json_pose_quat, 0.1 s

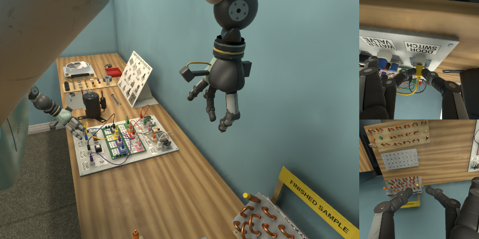R 537 -146 523, 0 0 -100, 0 100 0, 27, tips 0 -23 145, 23 103 129, 0 21 147, -23 103 129. L 221 656 56, 67 -5 -74, -2 100 -9, 8, tips 0 14 143, 23 -88 140, 0 -13 145, -23 -78 145. Base. Camera 268 -537 807, 35 78 -53, 92 -38 5
{"right": {"position": [0.537, -0.146, 0.523], "rotation": [0.001, 0.000, -1.000, 0.001], "gripper": 0.027, "thumb": [0.000, -0.023, 0.145], "index": [0.023, 0.103, 0.129], "middle": [0.000, 0.021, 0.147], "ring": [-0.023, 0.103, 0.129]}, "left": {"position": [0.221, 0.656, 0.056], "rotation": [0.357, -0.026, 0.933, -0.036], "gripper": 0.008, "thumb": [0.000, 0.014, 0.143], "index": [0.023, -0.088, 0.140], "middle": [0.000, -0.013, 0.145], "ring": [-0.023, -0.078, 0.145]}, "base": [0.000, 0.000, 0.000]}

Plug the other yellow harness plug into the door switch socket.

{"right": {"position": [0.538, -0.145, 0.523], "rotation": [0.002, 0.000, -1.000, 0.002], "thumb": [0.000, -0.023, 0.144], "index": [0.023, 0.102, 0.129], "ring": [-0.023, 0.102, 0.129]}, "left": {"position": [0.221, 0.656, 0.045], "rotation": [0.357, -0.029, 0.933, -0.040], "gripper": 0.000, "thumb": [0.000, -0.024, 0.115], "index": [0.023, -0.087, 0.141], "middle": [0.000, 0.040, 0.094], "ring": [-0.023, -0.077, 0.145]}, "base": [0.000, 0.000, -0.001]}
